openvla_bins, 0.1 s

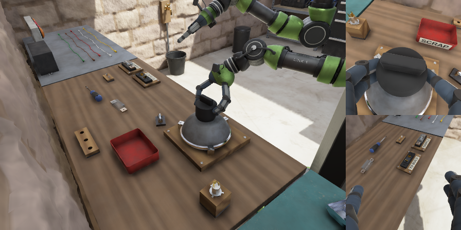R 60 -353 986, -66 38 65, 39 -57 72, 126, tips 0 -75 146, 12 74 147, -12 74 147. L 115 -33 778, -47 88 -2, -72 -37 59, 65, tips 0 39 145, 12 -43 147, -12 -43 146. Camera 589, -7 -80 -59

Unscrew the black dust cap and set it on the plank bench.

128 128 128 128 128 128 255 128 128 128 128 128 128 128 128 128 128 122 121 128 128 128 101 128 131 131 128 126 129 128 125 130
